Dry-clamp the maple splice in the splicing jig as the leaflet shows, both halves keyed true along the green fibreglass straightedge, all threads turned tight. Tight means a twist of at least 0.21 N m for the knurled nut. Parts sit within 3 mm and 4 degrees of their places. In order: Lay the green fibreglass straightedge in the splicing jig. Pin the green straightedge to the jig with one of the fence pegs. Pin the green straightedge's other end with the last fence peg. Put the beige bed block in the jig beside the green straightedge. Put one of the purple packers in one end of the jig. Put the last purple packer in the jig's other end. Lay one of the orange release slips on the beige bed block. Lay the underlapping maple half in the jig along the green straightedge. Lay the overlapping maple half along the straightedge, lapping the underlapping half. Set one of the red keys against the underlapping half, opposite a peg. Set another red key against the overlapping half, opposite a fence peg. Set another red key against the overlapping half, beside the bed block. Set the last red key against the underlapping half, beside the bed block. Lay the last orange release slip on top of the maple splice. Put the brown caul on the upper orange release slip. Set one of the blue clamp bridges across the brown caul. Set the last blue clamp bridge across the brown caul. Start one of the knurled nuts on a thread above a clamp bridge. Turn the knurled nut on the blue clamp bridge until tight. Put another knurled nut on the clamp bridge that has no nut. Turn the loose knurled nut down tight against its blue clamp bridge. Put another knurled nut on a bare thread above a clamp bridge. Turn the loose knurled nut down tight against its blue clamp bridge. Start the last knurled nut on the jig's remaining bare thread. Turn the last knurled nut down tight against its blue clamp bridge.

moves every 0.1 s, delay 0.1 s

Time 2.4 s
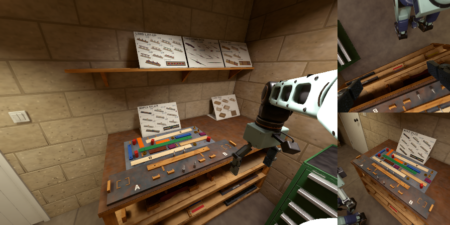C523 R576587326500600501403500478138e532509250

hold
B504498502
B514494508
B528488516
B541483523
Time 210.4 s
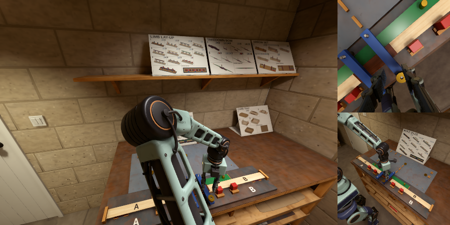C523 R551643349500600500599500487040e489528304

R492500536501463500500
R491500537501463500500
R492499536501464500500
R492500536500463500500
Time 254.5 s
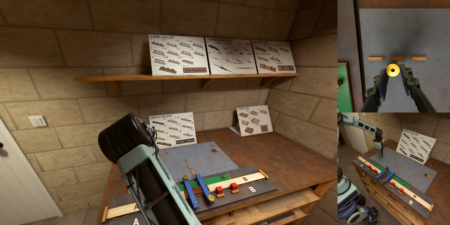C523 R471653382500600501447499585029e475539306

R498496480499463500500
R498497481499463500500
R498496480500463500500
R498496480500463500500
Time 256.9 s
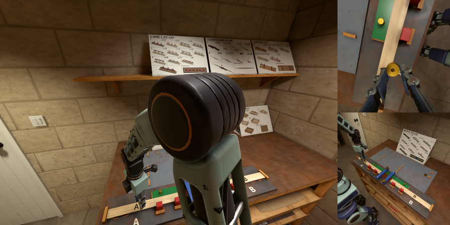C523 R466644330500600500573501431029e507513283

R498496480500463500500
R498497480500463500500
R498497481499464500500
R498496483499467500500
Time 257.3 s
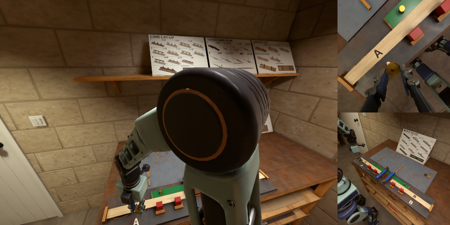C523 R465642322499600501598501481029e511511278

R499497486499473500500
R499498490500481500500
R499499495500490500500
R499500498500497500500
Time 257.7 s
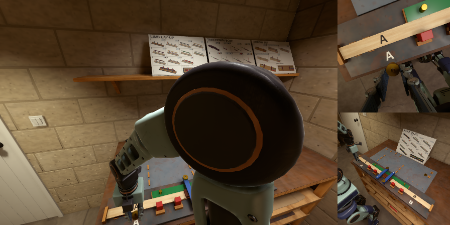C523 R464641316499600501599500517029e513510275

hold
R500500500
R500500500500500500500
B500495500
B500487500
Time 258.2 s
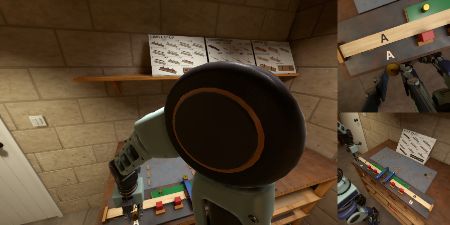C523 R464641316500600500598500518029e513510275

B500479500
B501474500
R501499500 B501474500
B500478500
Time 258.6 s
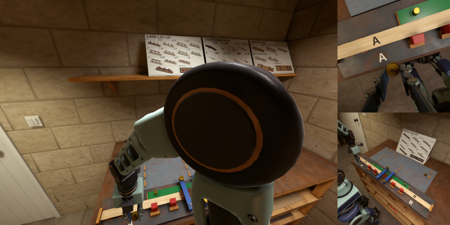C523 R464641316500600500598500518029e513510275

B500487500
hold
B500500500
hold
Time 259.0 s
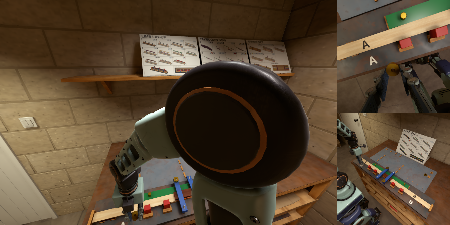C523 R464641316499600500598501518029e513510275

B500498500
B500497500
B500496500
B500495500
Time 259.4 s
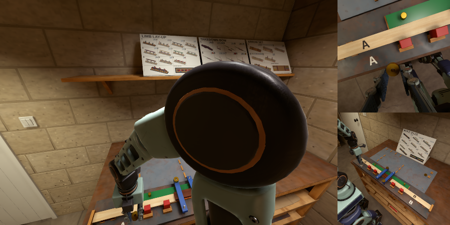C523 R464641316500600500598500518029e513510275

B500494500
B500493500
B500493500
B500493500
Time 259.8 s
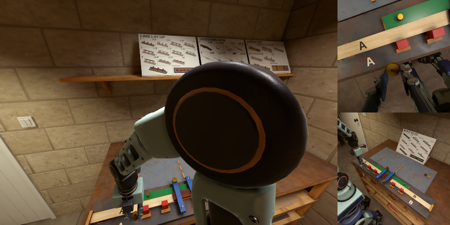C523 R464641316500600500598500518029e513510275

B500493500
B500492500
B500491500
B500490500
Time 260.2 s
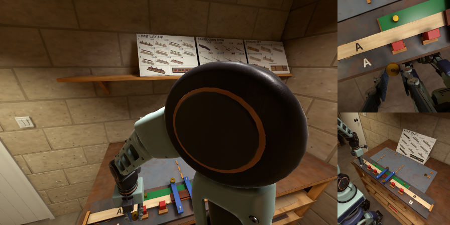C523 R464641316500600500598500518029e513510275

B501490500
B501490500
B500490500
R500500500 B500489500
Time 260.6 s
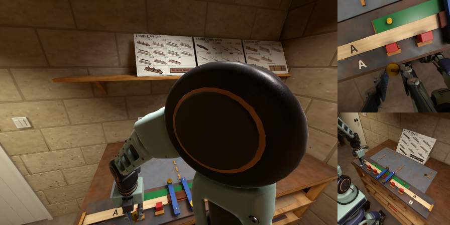C523 R464641316500600500598500518029e513510275

B500489500
B500489500
B500489500
B500490500
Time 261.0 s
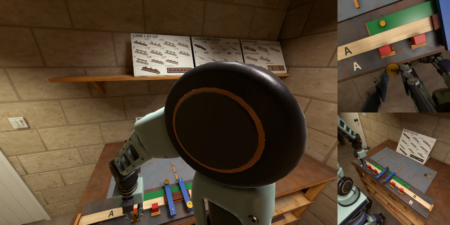C523 R464641316500600500598500518029e513510275

B500490500
B500489500
B500489500
B500490500
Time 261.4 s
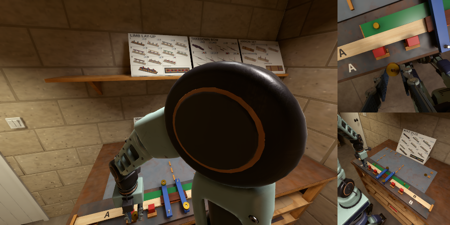C523 R464641316500600500598500518029e513510275

B500491500
B500491500
B500491500
B501491500
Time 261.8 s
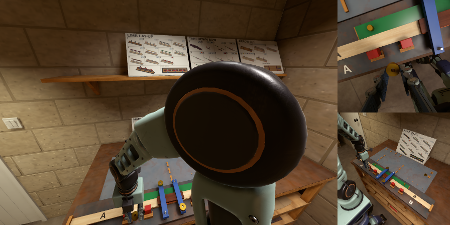C523 R464641316500600500598500518029e513510275

B501492500
B500493500
B500494500
B500494500
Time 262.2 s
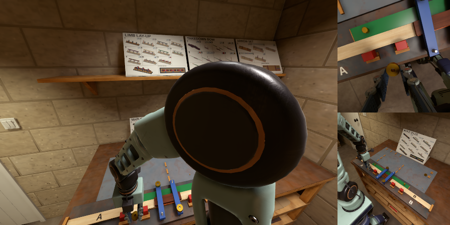C523 R464641316500600500598500518029e513510275

B500495500
B500496500
B500497500
B500497500
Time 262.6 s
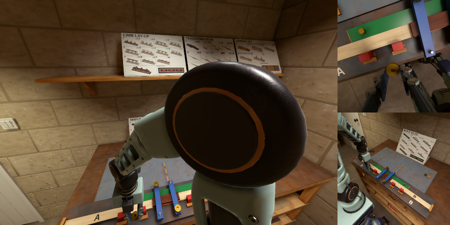C523 R464641316499600500598500518029e513510275

hold
B500499500
hold
hold
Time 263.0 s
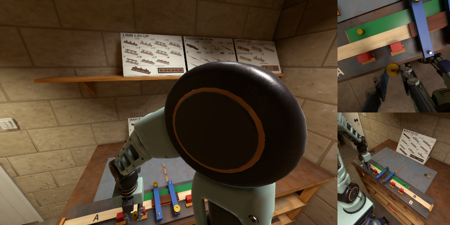C523 R464641316500600500598500518029e513510275

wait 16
B500498500
B500492500
B499484500
B499477500
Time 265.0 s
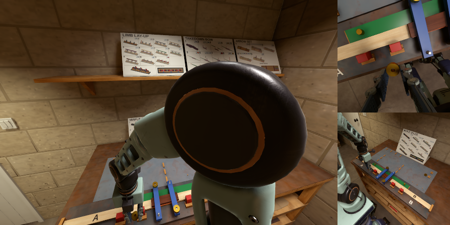C523 R464641316500600500598500518029e514510275

B499472500
B499469500
B499469500
B499471500
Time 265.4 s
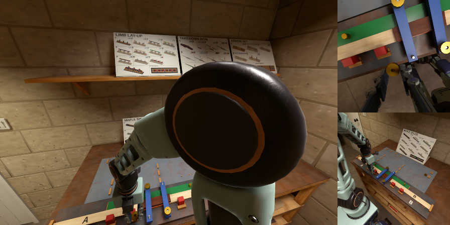C523 R464641316500600500598500518029e513510275

B499474500
B499480500
B500487500
B500494500
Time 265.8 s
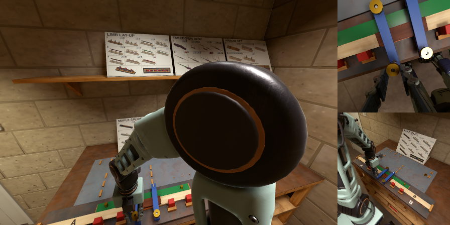C523 R464641316499600500598501518029e513510275

hold
hold
hold
hold
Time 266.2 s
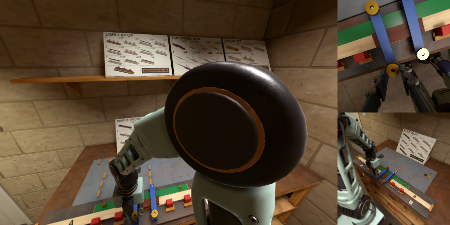C523 R464641316500600500598500518029e513510275

hold
R499506501
R498512502
R498514502501500500500
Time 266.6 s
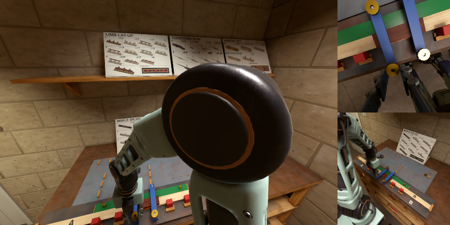C523 R464643316500600500598500518029e512511276

R498513501
R499511500
R500509501
hold
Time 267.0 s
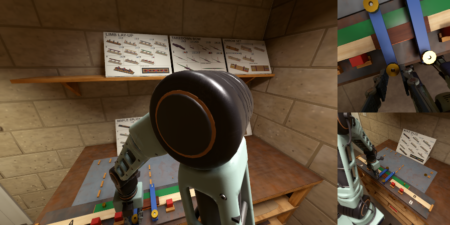C523 R463649317500600501598500518029e509512280

hold
R500502500500500500511
hold
hold
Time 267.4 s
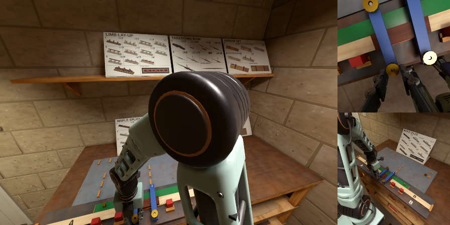C523 R463649317500600501598500518034e508512281

hold
hold
R500499503499500500500
R499498506
